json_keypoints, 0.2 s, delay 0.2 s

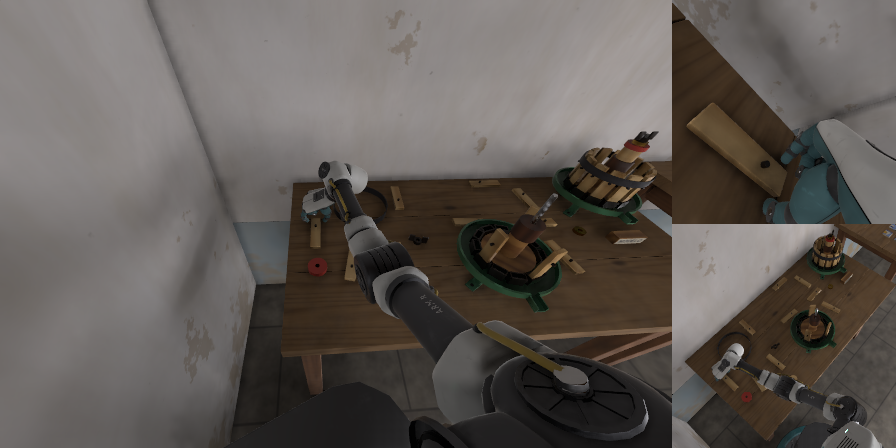R 666 -257 17, 23 -10 -97, 40 92 0, 28, tips 15 17 124, 15 77 126, 6 44 74, -10 41 66, -22 39 60. Base. Head -26 43. Camera 97 -40 632, 61 -32 -72, -44 -90 3
{"arm": {"points": [637.4, -245.1, 132.7, 656.0, -279.5, 16.7, 675.2, -235.3, 16.7], "thumb": [14.7, 17.1, 124.3], "index": [14.7, 76.8, 125.6], "middle": [6.2, 43.8, 74.1], "ring": [-9.8, 40.6, 65.9], "little": [-21.5, 38.8, 59.5]}, "base": [0.0, 0.0, 0.000], "head": [-0.453, 0.751]}

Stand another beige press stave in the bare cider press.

{"arm": {"points": [637.1, -244.7, 130.8, 656.3, -278.1, 14.9, 674.6, -235.9, 14.9], "thumb": [15.4, 19.7, 124.3], "index": [15.4, 73.0, 125.6], "middle": [6.0, 43.1, 74.6], "ring": [-9.6, 40.5, 65.0], "little": [-21.3, 38.7, 59.5]}, "base": [0.0, 0.1, 0.000], "head": [-0.452, 0.752]}
